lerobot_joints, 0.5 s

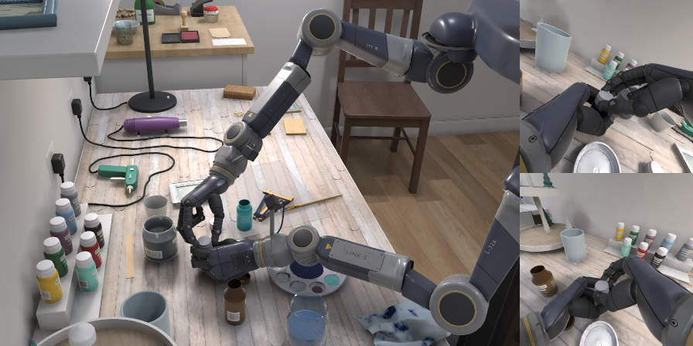R joints 12 99 -144 61 54 14 111, 662 -5 78, -1 58 -82, 97 22 14, 21, tips 25 28 124, 24 66 125, 4 62 124, -10 43 56, -22 42 51. L joints 13 33 -58 66 -34 -28 136, 671 -22 35, 56 -72 -42, -81 -58 -9, 0, tips 20 -41 121, 25 -55 122, 5 -50 122, -10 -44 55, -22 -42 50. Torso joints 498. Camera 693 848 768, -14 -84 -53, -99 16 2
{"right_j1.pos": 12.2, "right_j2.pos": 99.1, "right_j3.pos": -143.8, "right_j4.pos": 61.2, "right_j5.pos": 53.8, "right_j6.pos": 13.9, "right_j7.pos": 110.6, "right_grip.pos": 22, "right_thumb_x.pos": 25.3, "right_thumb_y.pos": 28.2, "right_thumb_z.pos": 124.4, "right_index_x.pos": 23.6, "right_index_y.pos": 66.3, "right_index_z.pos": 124.7, "right_middle_x.pos": 4.3, "right_middle_y.pos": 61.8, "right_middle_z.pos": 123.9, "right_ring_x.pos": -9.9, "right_ring_y.pos": 43.4, "right_ring_z.pos": 55.7, "right_little_x.pos": -22.0, "right_little_y.pos": 42.1, "right_little_z.pos": 50.7, "left_j1.pos": 12.7, "left_j2.pos": 33.4, "left_j3.pos": -58.1, "left_j4.pos": 66.4, "left_j5.pos": -33.6, "left_j6.pos": -27.6, "left_j7.pos": 136.4, "left_grip.pos": 0, "left_thumb_x.pos": 20.0, "left_thumb_y.pos": -41.3, "left_thumb_z.pos": 120.9, "left_index_x.pos": 24.9, "left_index_y.pos": -54.9, "left_index_z.pos": 122.4, "left_middle_x.pos": 5.4, "left_middle_y.pos": -50.3, "left_middle_z.pos": 121.9, "left_ring_x.pos": -9.9, "left_ring_y.pos": -43.8, "left_ring_z.pos": 54.8, "left_little_x.pos": -22.1, "left_little_y.pos": -42.3, "left_little_z.pos": 50.0, "t1.pos": 498.5}

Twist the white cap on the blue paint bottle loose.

{"right_j1.pos": 10.9, "right_j2.pos": 97.1, "right_j3.pos": -146.4, "right_j4.pos": 53.2, "right_j5.pos": 40.5, "right_j6.pos": 25.5, "right_j7.pos": 120.6, "right_grip.pos": 7, "right_thumb_x.pos": 13.6, "right_thumb_y.pos": 73.5, "right_thumb_z.pos": 99.3, "right_index_x.pos": 21.4, "right_index_y.pos": 44.9, "right_index_z.pos": 116.8, "right_middle_x.pos": 5.1, "right_middle_y.pos": 45.4, "right_middle_z.pos": 116.2, "right_ring_x.pos": -10.1, "right_ring_y.pos": 43.6, "right_ring_z.pos": 55.6, "right_little_x.pos": -21.5, "right_little_y.pos": 41.7, "right_little_z.pos": 51.0, "left_j1.pos": 13.9, "left_j2.pos": 33.1, "left_j3.pos": -58.3, "left_j4.pos": 66.6, "left_j5.pos": -33.5, "left_j6.pos": -25.8, "left_j7.pos": 136.3, "left_grip.pos": 0, "left_thumb_x.pos": 16.0, "left_thumb_y.pos": -81.2, "left_thumb_z.pos": 94.0, "left_index_x.pos": 19.3, "left_index_y.pos": -35.7, "left_index_z.pos": 113.2, "left_middle_x.pos": 4.5, "left_middle_y.pos": -35.8, "left_middle_z.pos": 112.4, "left_ring_x.pos": -10.1, "left_ring_y.pos": -43.8, "left_ring_z.pos": 55.8, "left_little_x.pos": -21.4, "left_little_y.pos": -41.5, "left_little_z.pos": 50.8, "t1.pos": 498.8}
